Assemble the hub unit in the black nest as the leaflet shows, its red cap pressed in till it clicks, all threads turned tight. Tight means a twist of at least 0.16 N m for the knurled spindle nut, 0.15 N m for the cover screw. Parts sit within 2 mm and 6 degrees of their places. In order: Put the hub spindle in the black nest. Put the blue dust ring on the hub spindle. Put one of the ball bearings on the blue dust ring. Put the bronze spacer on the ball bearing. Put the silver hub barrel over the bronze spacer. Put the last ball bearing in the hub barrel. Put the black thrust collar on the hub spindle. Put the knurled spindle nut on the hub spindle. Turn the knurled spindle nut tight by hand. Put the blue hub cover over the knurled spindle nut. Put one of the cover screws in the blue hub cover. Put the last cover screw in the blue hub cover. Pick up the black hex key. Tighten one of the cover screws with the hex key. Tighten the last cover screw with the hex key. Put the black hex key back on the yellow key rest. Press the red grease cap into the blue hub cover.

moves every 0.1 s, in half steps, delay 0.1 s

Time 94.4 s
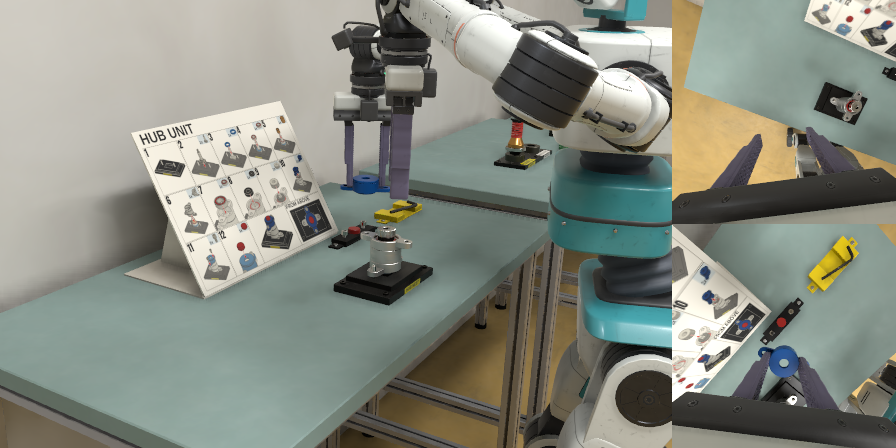C518 R513602612500600500600500497051e562519664 L520577512500600501492499600081e557533447

R521494382500536500500e474482422 L500512427498470498500
R522500384498532500500e475490415 L500512459498484498500
R520508386498528500500 L499506484
R518512405498522500500
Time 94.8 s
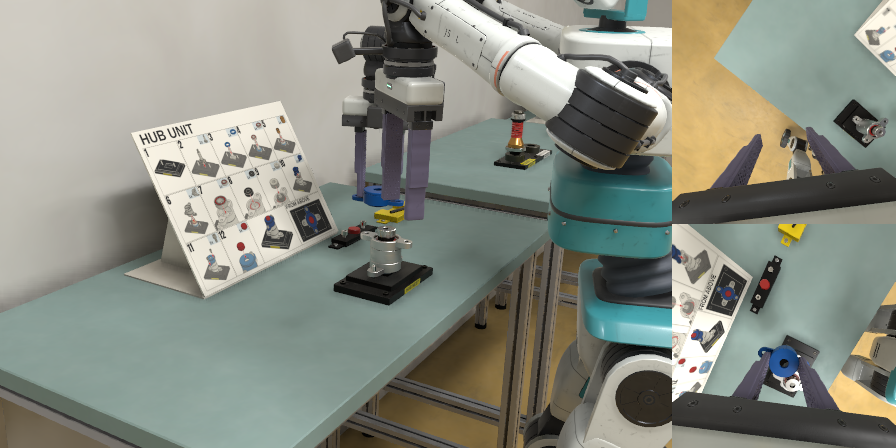C518 R518601586500600500596500472051e556516644 L520579499500600501472499596081e563537443

R512516436500512500500 L500500500
R506516468498506500500
R502508489
hold
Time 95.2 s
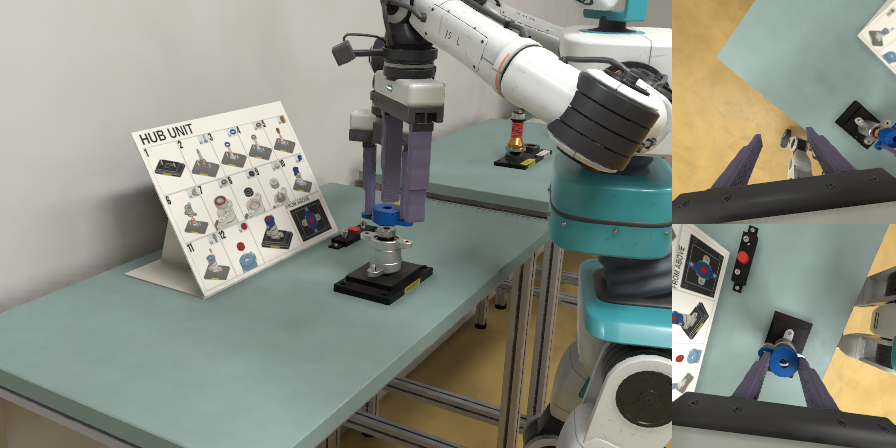C518 R520604573500600500593500463051e555518637 L520579499500600500472500596081e563537443

hold
hold
R498508502
R498520502500502500500
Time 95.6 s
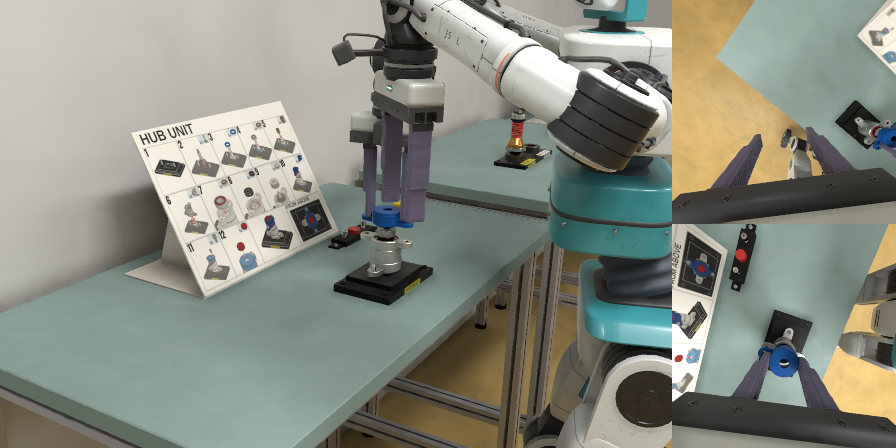C518 R520604573500600500593500463051e555518638 L520579499500600500472500596081e563537443

R500530502
R500534500
R500524500
hold
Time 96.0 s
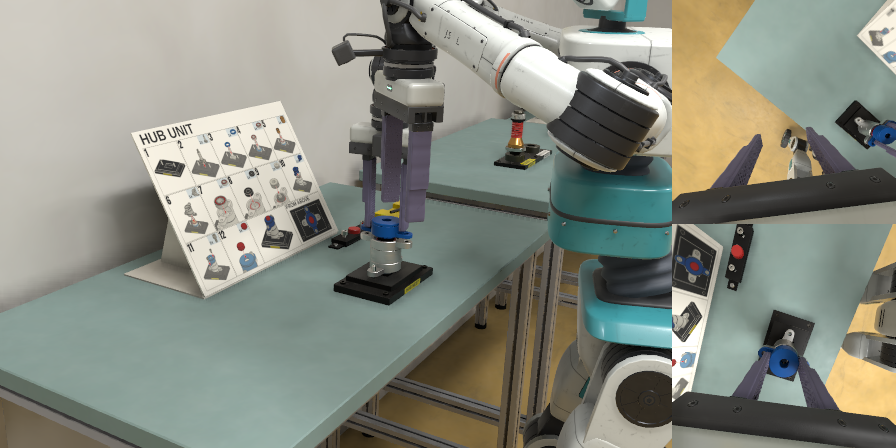C518 R520611574500600500593500463051e553521637 L520579499500600500472500596081e563537443

R500500500
hold
R500502500500500500511
hold
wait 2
